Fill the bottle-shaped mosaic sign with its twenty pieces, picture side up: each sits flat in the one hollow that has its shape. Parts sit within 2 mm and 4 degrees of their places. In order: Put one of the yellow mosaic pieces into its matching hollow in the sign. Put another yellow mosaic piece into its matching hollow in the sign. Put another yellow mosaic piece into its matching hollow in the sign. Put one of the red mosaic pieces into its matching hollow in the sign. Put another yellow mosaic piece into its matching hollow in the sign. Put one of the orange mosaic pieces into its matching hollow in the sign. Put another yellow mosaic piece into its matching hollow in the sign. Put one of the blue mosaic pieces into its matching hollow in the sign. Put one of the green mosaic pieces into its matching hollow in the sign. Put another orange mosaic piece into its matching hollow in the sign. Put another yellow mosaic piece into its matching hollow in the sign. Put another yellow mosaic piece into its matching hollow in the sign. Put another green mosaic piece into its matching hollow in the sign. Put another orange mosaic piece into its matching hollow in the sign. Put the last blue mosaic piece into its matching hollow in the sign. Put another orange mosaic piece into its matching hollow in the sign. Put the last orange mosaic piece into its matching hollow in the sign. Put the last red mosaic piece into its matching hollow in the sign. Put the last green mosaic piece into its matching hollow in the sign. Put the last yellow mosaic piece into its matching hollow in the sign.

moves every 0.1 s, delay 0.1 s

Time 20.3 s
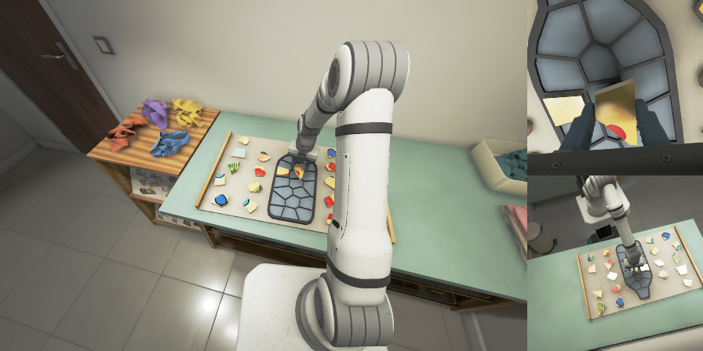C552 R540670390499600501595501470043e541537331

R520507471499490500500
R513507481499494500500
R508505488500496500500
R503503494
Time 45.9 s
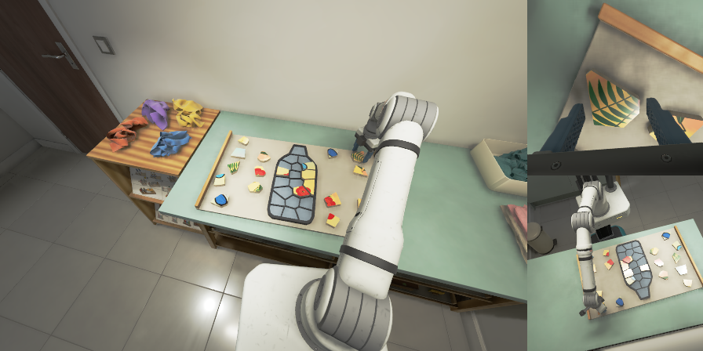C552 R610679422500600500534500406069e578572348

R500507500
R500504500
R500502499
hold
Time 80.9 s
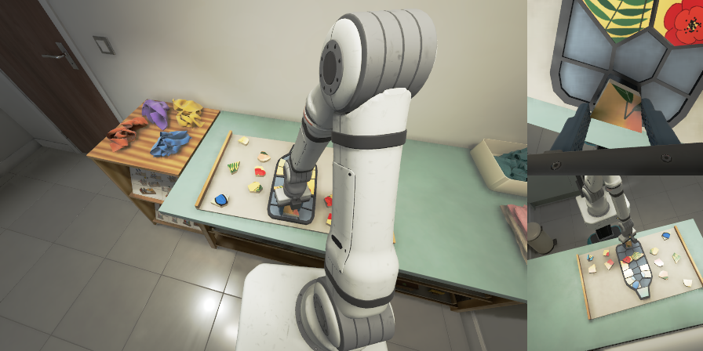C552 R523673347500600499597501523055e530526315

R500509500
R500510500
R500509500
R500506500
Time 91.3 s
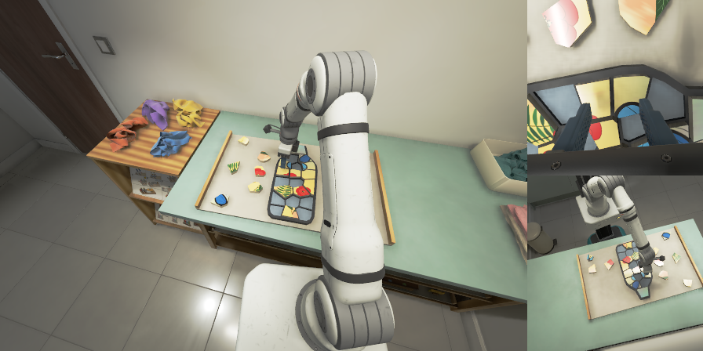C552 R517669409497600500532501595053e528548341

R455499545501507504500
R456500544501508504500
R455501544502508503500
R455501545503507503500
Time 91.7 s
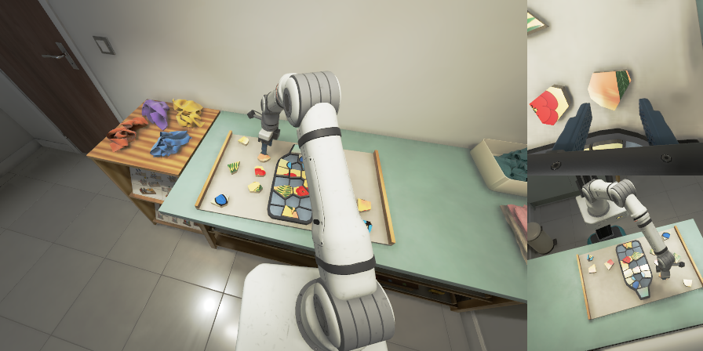C552 R497668428492600502543501590053e520564350

R456503544503507504500
R463506537502507504500
R471508529502505503500
R481508520502503502500
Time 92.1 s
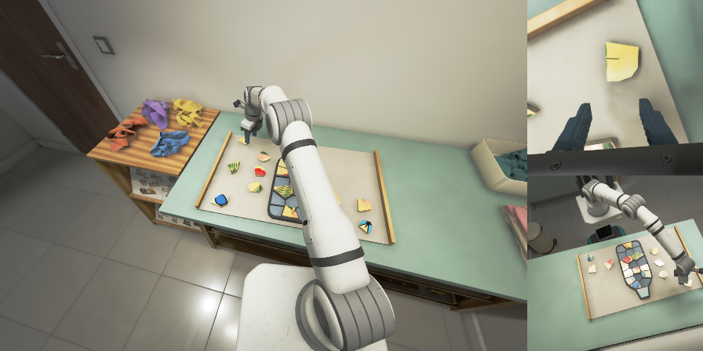C552 R480670445488599506552501586053e513585357

R489507512
R495504506501501500500
R499501502
hold
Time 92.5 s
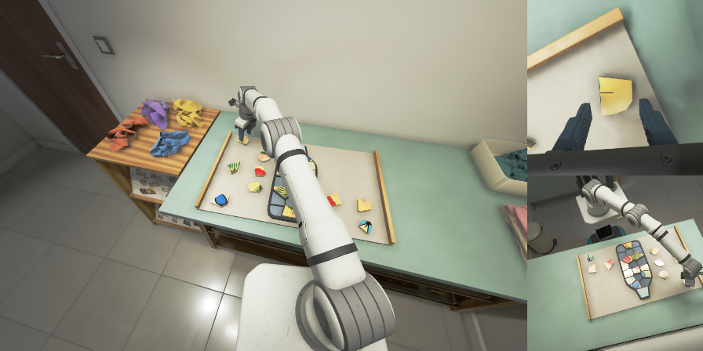C552 R475673449487599507554501584053e511593359

hold
hold
R500506500
R500512500
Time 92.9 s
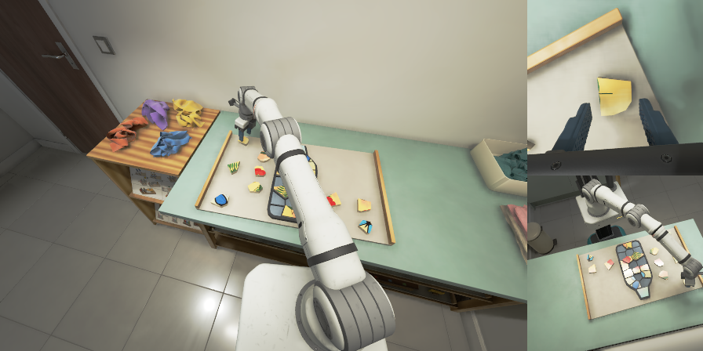C552 R475673449487599508554500584053e511593359

R500515500
R500513500
R500510500
R500507500
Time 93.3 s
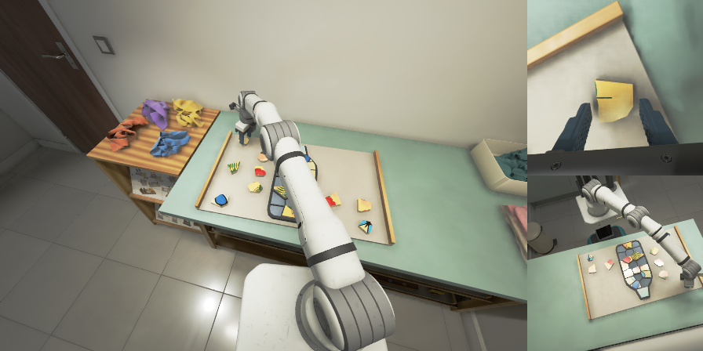C552 R475679449487599507554501584053e511597360

R500504500
R500502500
hold
hold
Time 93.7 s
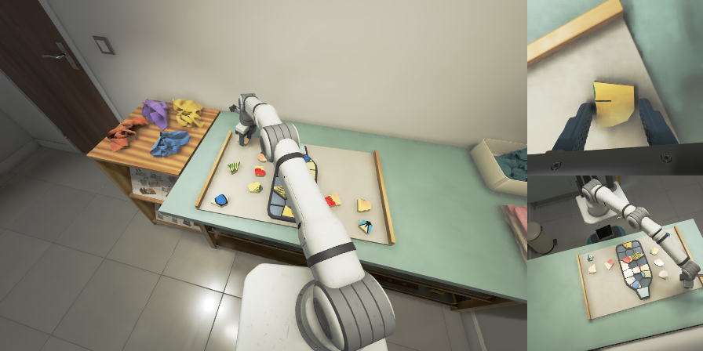C552 R475681450487599508554500584053e511598360

R500499500500500500471
hold
R500500499
hold
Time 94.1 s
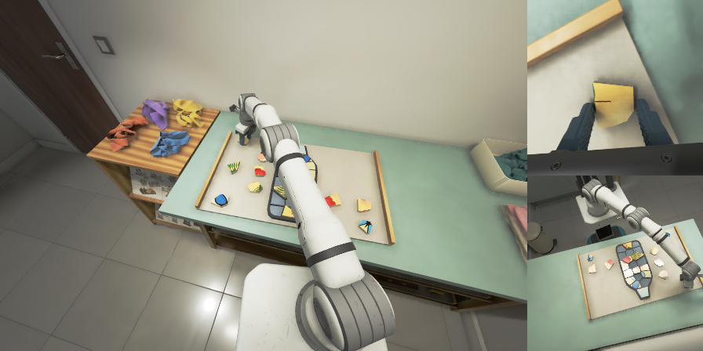C552 R475681450487599508554500584041e511598360

hold
R500500500
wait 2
R500492500
R500484499
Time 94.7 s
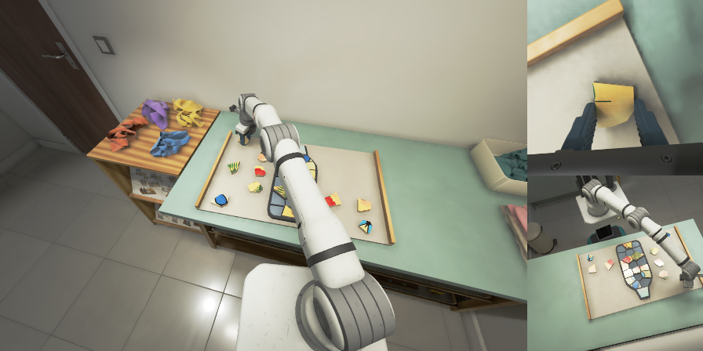C552 R475680449487599507554501584041e511597360

R501479496500503500500
R503479491500507500500
R506482483500514500500
R509486474500521500500
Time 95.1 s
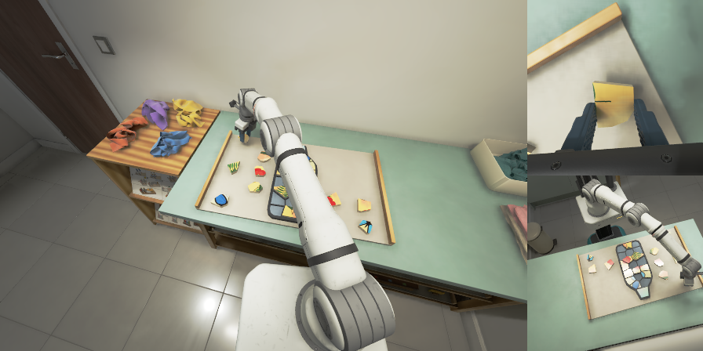C552 R476672447488599509560500580041e511583356

R513490464500529500500
R515494457500534500500
R516497453500537500500
R516499452499537500500
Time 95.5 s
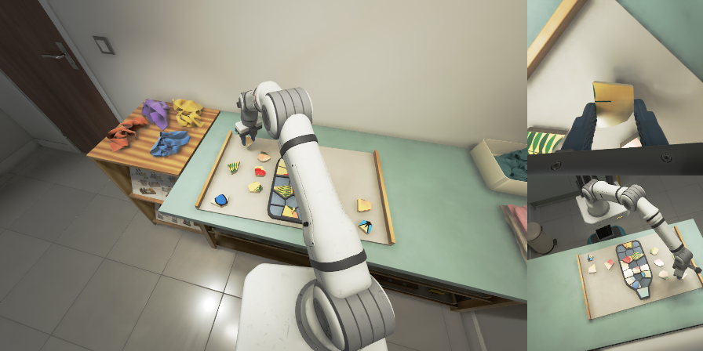C552 R482669431493599514589500545041e513560346

R517500453499537500500
R517501453499538500500
R517500453499538500500
R516500452499538500500
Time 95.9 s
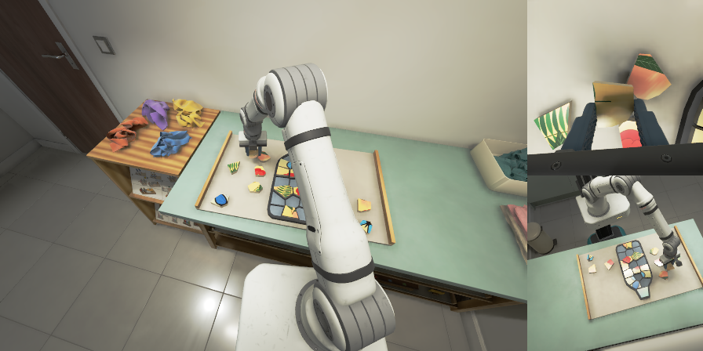C552 R489669410501599515600501490041e514546336

R516500452499538500500
R517500453500538500500
R517500453500538500500
R516500452499538500500
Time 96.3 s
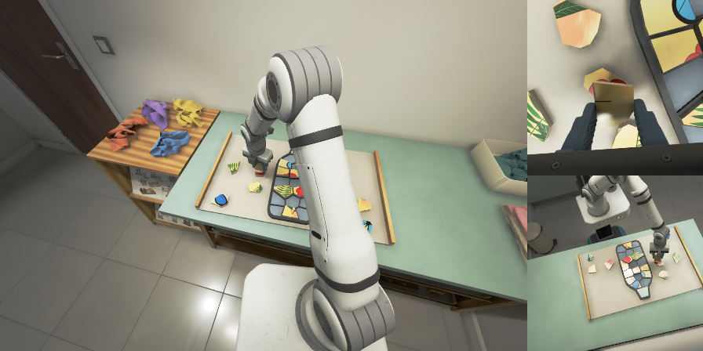C552 R497669390509599513579501438041e515538327

R516500452499538500500
R516500452499538500500
R515501452499538500500
R515503453499537500500
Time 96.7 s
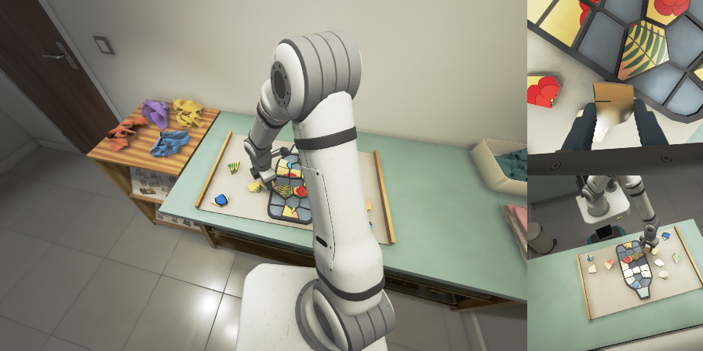C552 R504669369514599505533500406041e517531319

R513505460499531500500
R510507468500524500500
R506507479500517500500
R503505487500510500500
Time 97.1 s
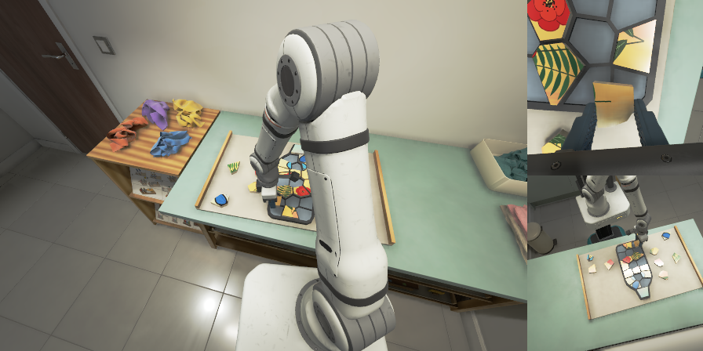C552 R509671353515599499490500400041e518529316

R502503494499505500500
hold
R500500501500500500500
hold
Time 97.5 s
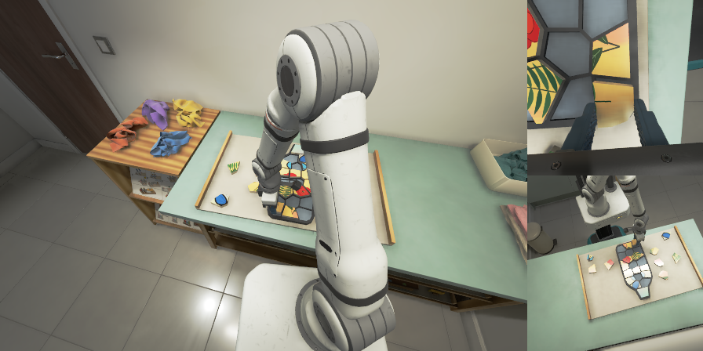C552 R510672351514599497484499401041e518530316

hold
R500504500
R500508499500499500500
R500510500
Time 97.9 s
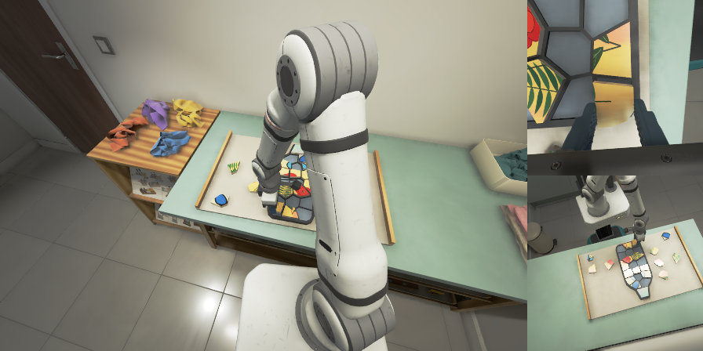C552 R510674351514599497484500401041e517531318

R500509500
R500507500
R500504500
R500502500
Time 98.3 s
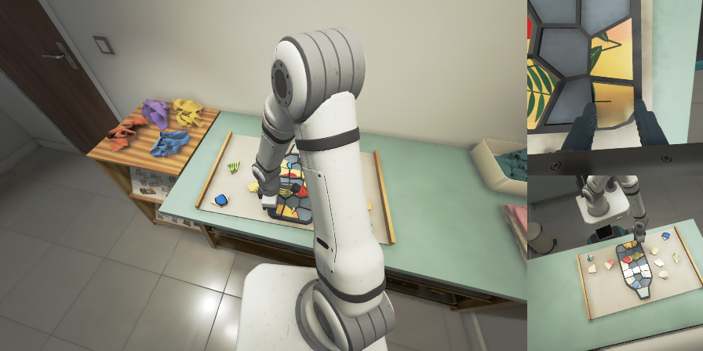C552 R510677351514599497484499401041e516533320

R500501500500500500514
R500501500500500500506
hold
hold
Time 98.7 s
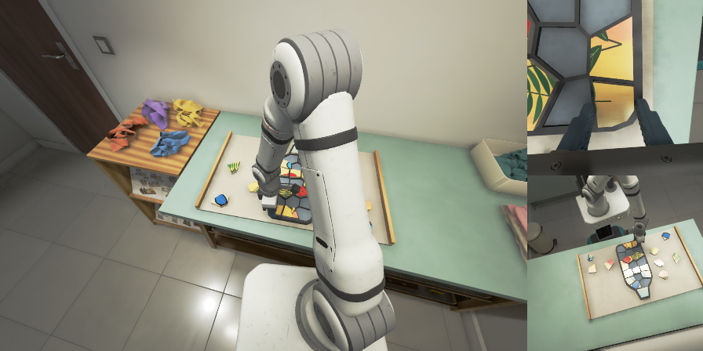C552 R510678351514599497485500401049e516533321

hold
hold
R500493499
R500486500
R496483500500498500500
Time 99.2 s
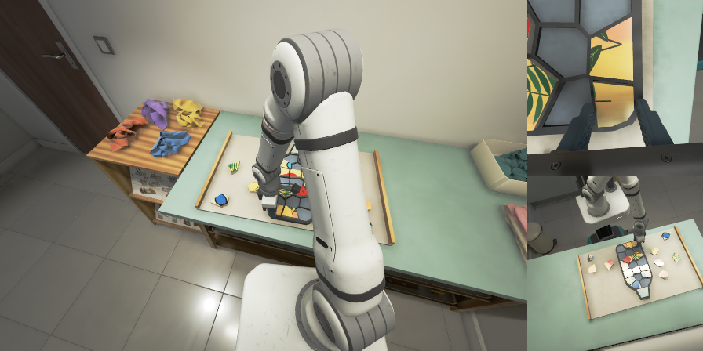C552 R510676351514599497485500401047e517531318

R490483502500497501519
R480486505500493502500
R470489507501490502500
R459493509500486503500
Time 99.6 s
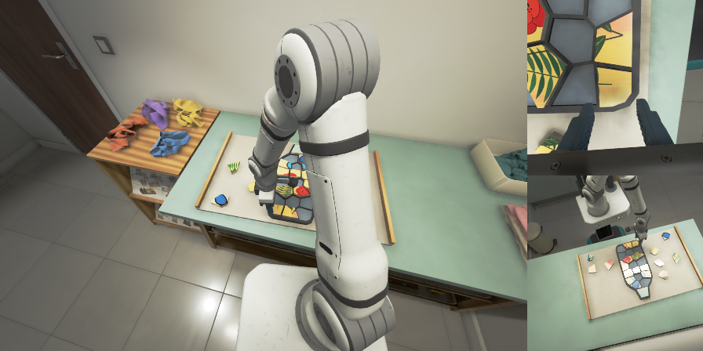C552 R503669352513599499492500400056e515528314

R451496510500483504500
R447499511500482504500
R447500511499482505500
R447502511499482505500
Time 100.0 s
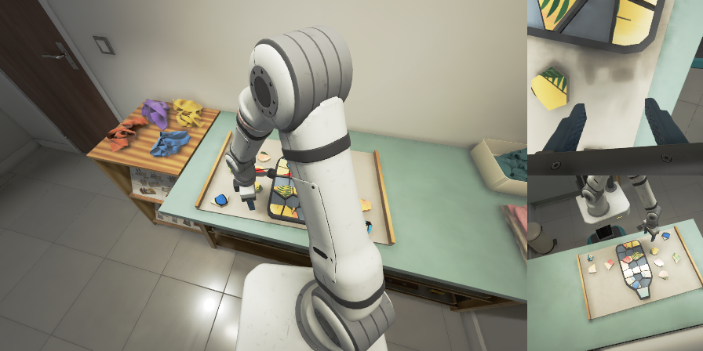C552 R482668356508600501518500402066e506532314

R449504511499482504500
R456506509499484504500
R465508507499488503500
R478509505499492502500
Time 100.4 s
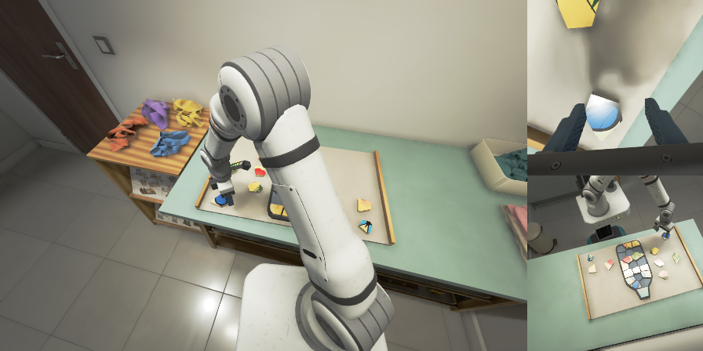C552 R462670360502600501541500409066e497538317

R486508503499495502500
R494504501
R499501500
hold
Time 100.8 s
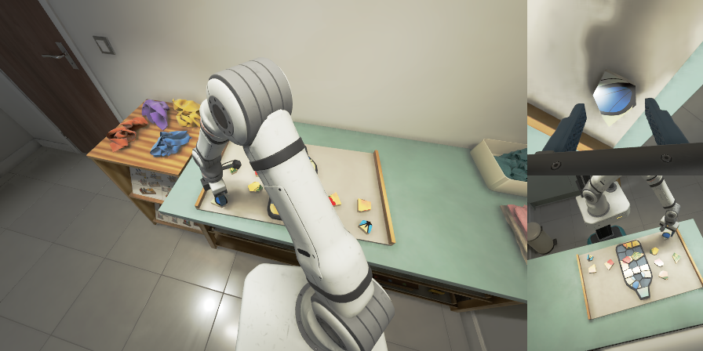C552 R456673362500600500547500412066e495541318

hold
R500506500
R500512500
R500515500
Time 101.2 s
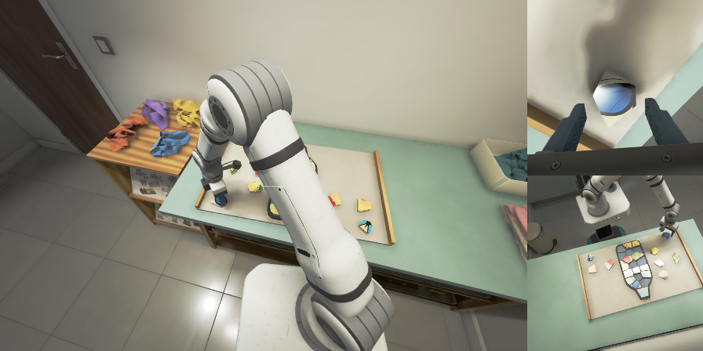C552 R456674362500600500547500412066e494542319

R500513500
R500510500
R500507500
R500504500
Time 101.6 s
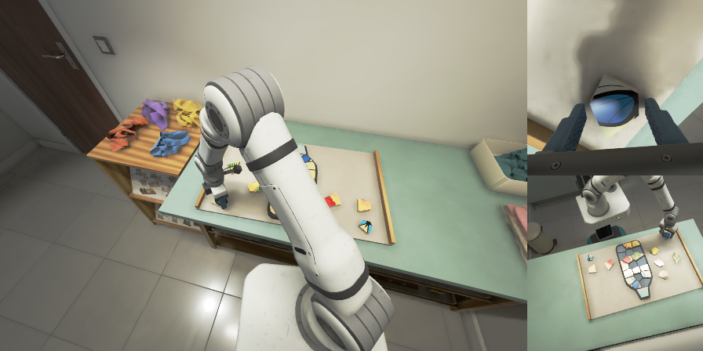C552 R456680362500600500547500412066e492545321

R500502500
hold
R500500500500500500471
hold
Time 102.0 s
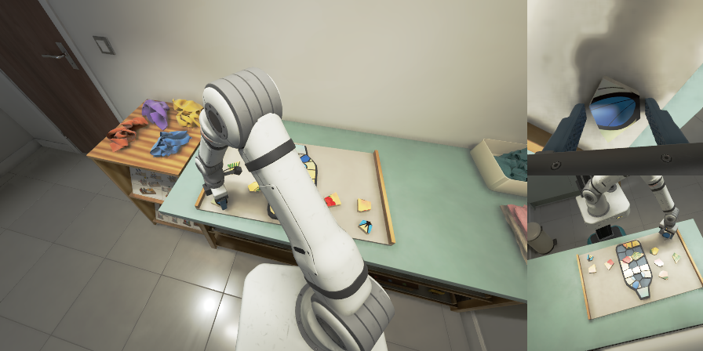C552 R456681362500600500547500412066e492545322

hold
hold
hold
hold
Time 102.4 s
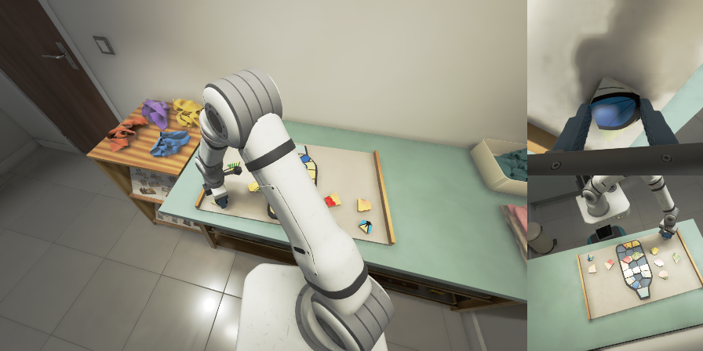C552 R456681362500600500547500412053e492545322

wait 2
R501492500
R501484500
R504479502
R509479506500501500500
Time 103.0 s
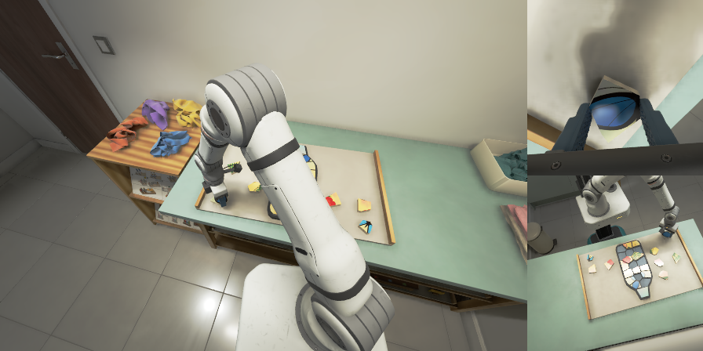C552 R457675362500600500547500412053e494542320

R517483513
R526487519500501500500
R535491527500502500500
R542494532
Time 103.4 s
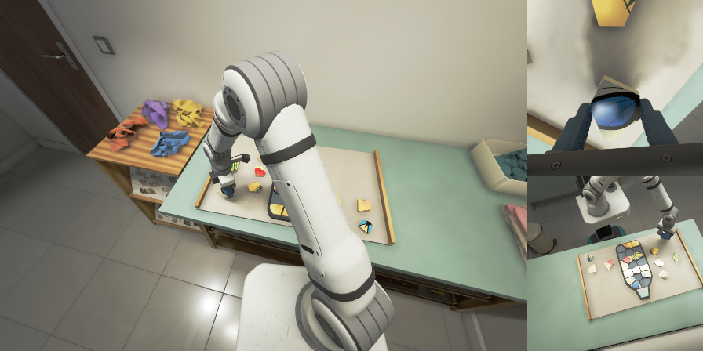C552 R468669370499600500545500411053e502539321

R545497534500502499500
R545499534
R545500534501502500500
R545500534501502500500
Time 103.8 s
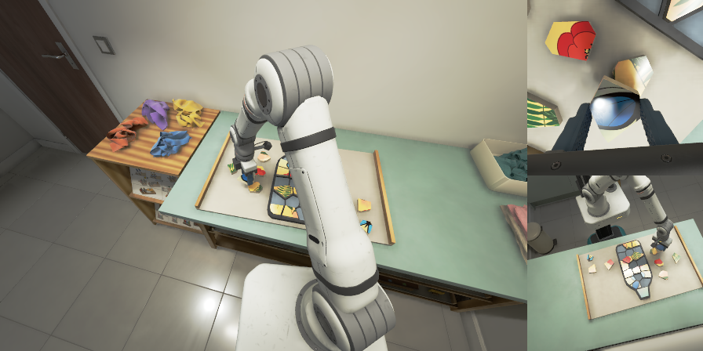C552 R487669385499600499542500409053e513540329

R545500534500502499500
R545500534500502499500
R545499534500502500500
R545499534500502500500
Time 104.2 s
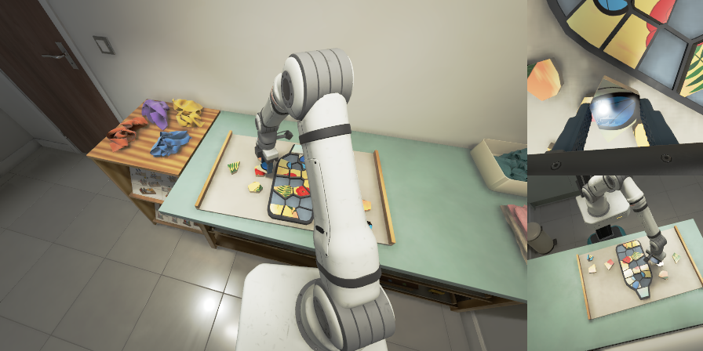C552 R507669400499600499540499408053e523544336

R545501534501502500500
R544504533501502499500
R538506528
R529507522500501500500
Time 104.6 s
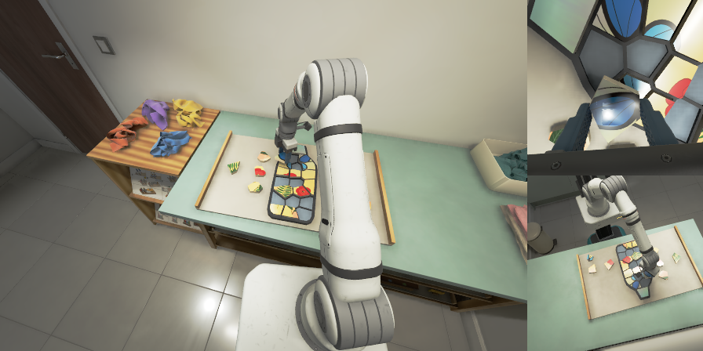C552 R525670414500600500537500407053e533551344

R519507514500501500500
R512506508
R505504504
hold
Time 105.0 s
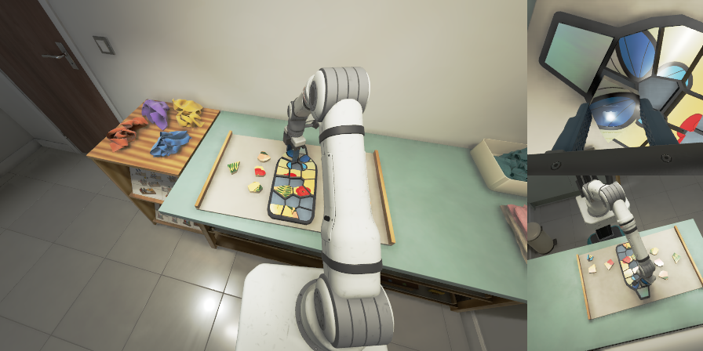C552 R531673419500600499537500407053e536555347

hold
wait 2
R499504500
R499508500
R500509500
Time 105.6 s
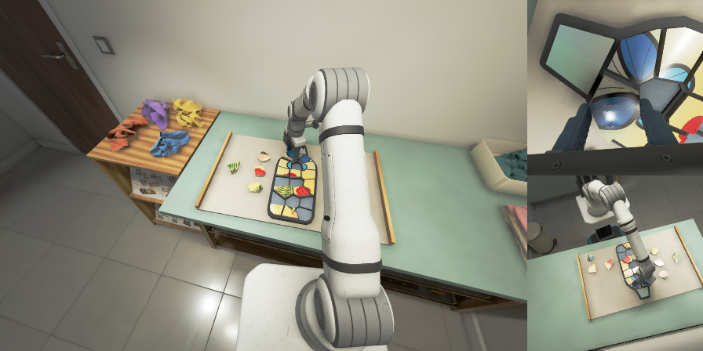C552 R531674419500600500537500407053e536556348

R500508500
R500506499
R500505499
R500503500
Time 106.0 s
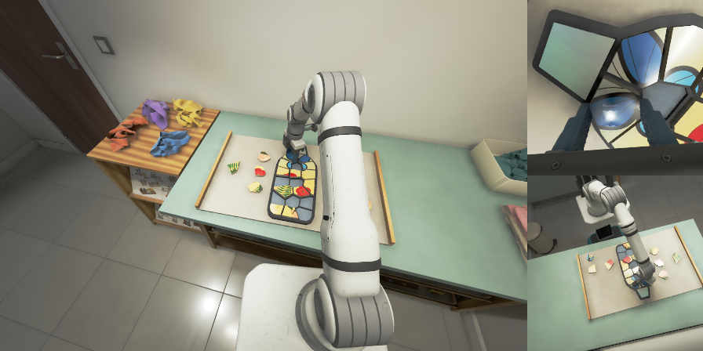C552 R531678419500600500537500407053e536558349

R500501500500500500514
R500500500500500500505
hold
hold
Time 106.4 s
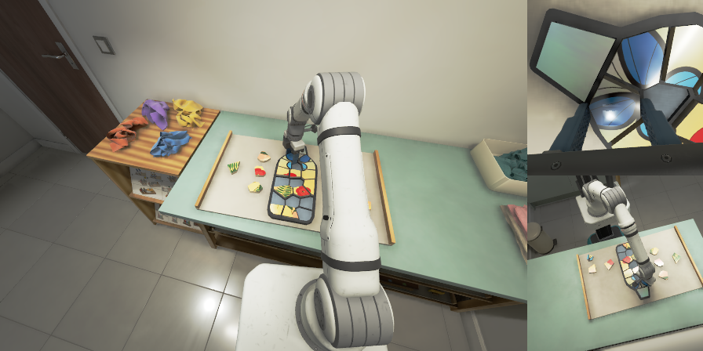C552 R531678419500600500537500407058e536558349

hold
hold
R500493500
R499486500500501500500
R495483500500503500500
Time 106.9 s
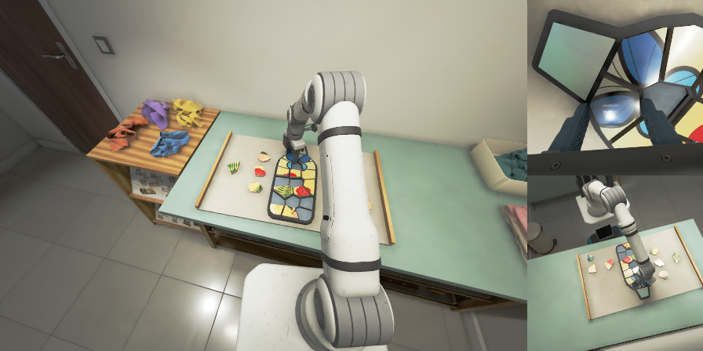C552 R531676419500600500536500407058e536557348

R489483500500506500515
R479486502500511500500
R468489504500517500500
R456494506500523500500
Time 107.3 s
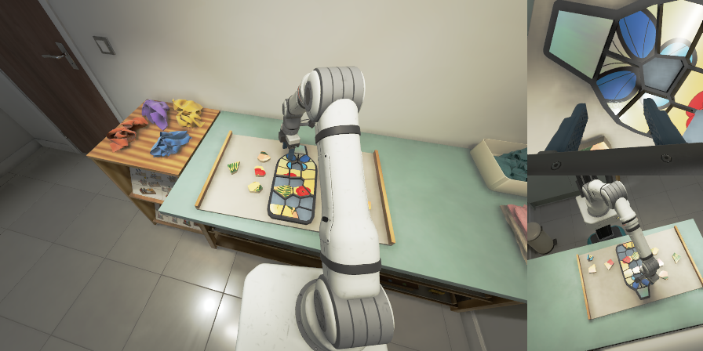C552 R522670420500600500520500402071e531554346

R449499507500527500500
R454505505500525500500
R464508504501520500500
R476508503501514500500
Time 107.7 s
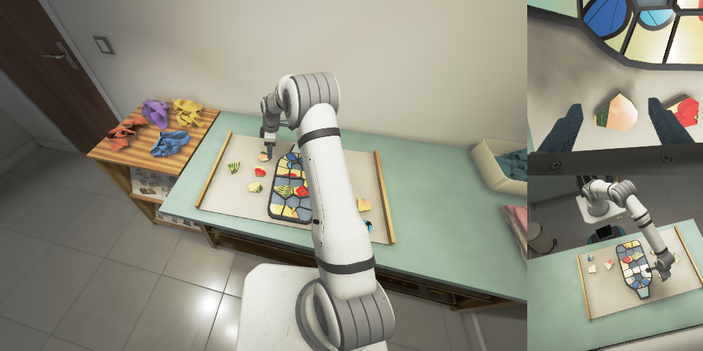C552 R503671422500600500484500401073e521559348

R485506502500508500500
R493504501
R498501500500501501500
hold
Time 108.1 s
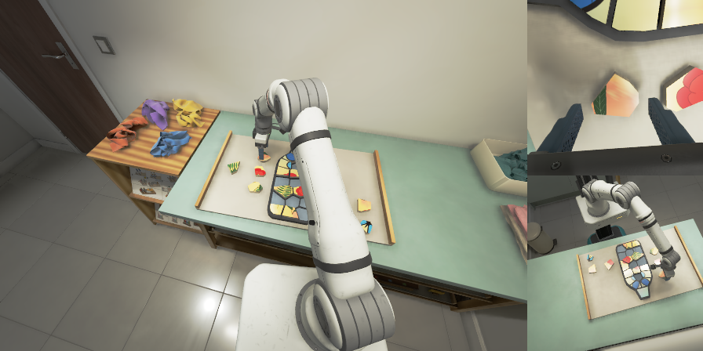C552 R499673423500600500477500403073e519561348

hold
R501506500
R501513500
R500515500
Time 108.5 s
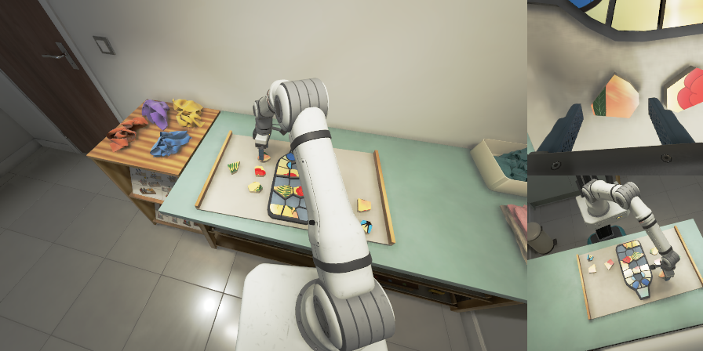C552 R499676423500600500477500403073e519563349

R500513500
R500510500
R500507500
R500504500
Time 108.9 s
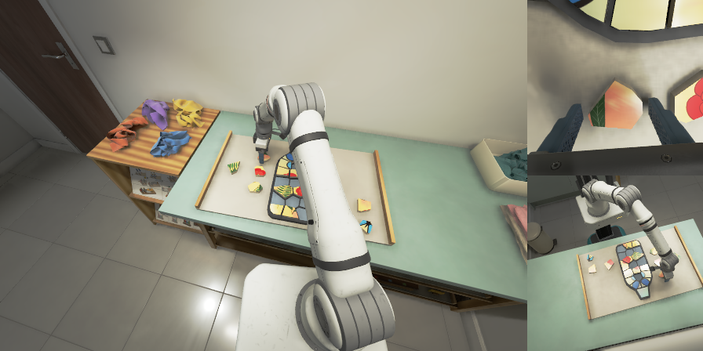C552 R499680423500600500477500403073e518565351

hold
hold
R500500500500500500471
hold
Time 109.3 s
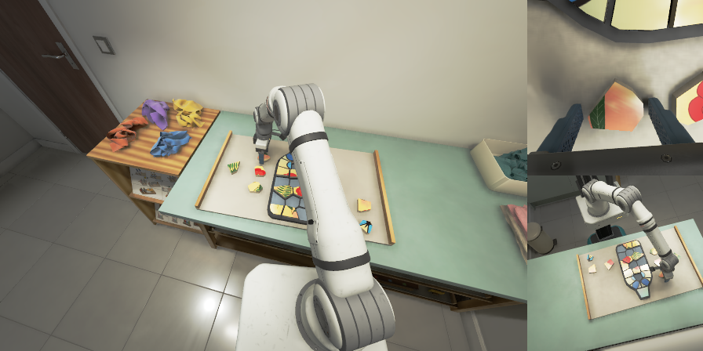C552 R499681423500600500477500403071e518566351

hold
hold
hold
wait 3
R500492499
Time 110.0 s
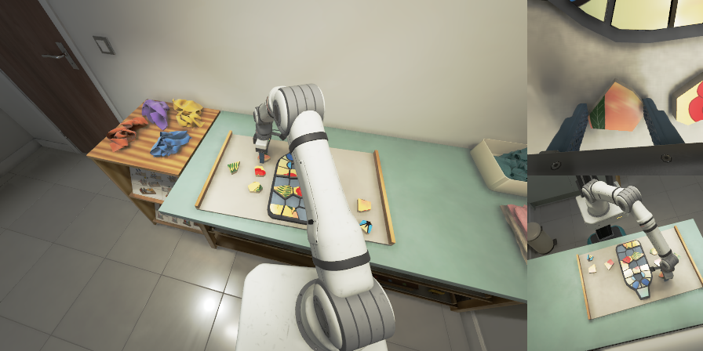C552 R499681423500600500477500403060e518566351

R500484499
R502479495500499500500
R505479490500498500500
R510482480500495500500
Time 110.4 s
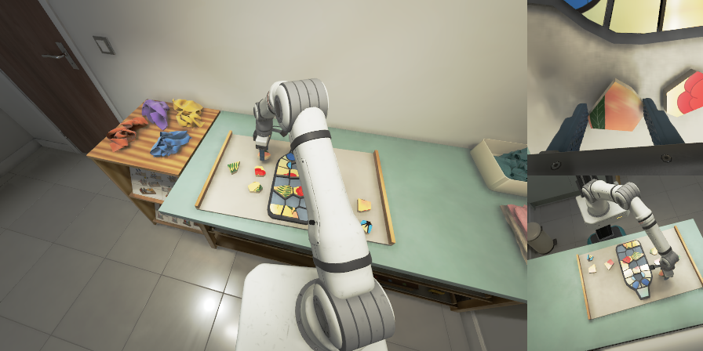C552 R500673421500600500478500402060e520559347

R516486470500493500500
R521491459500490500500
R525495451499488500500
R526498448499487499500
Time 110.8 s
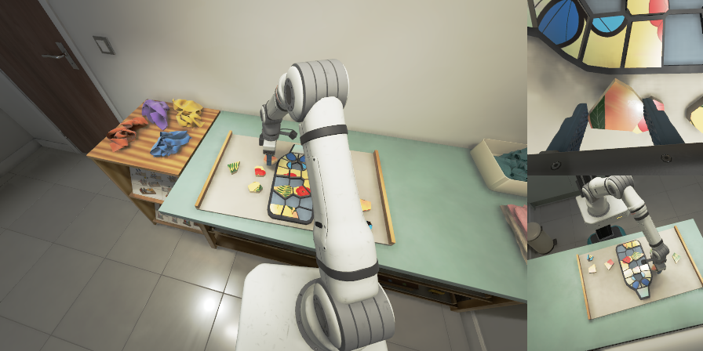C552 R508669404499600500492500400060e524546338

R527499448500487499500
R527500448500487500500
R527500447499487500500
R527500447499488500500
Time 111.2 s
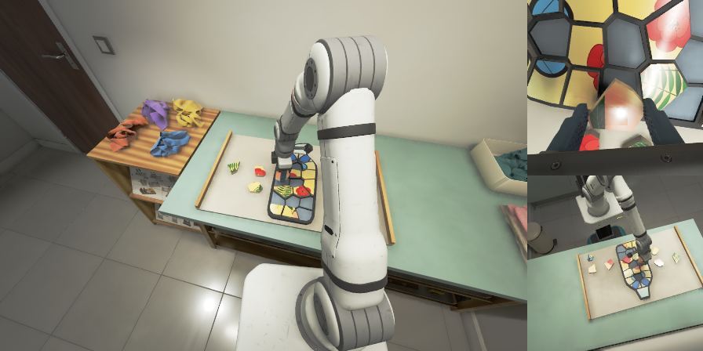C552 R520669381500600501512501401060e530535327

R526500448499488500500
R526501448499487499500
R526503449500487499500
R522505456500489500500
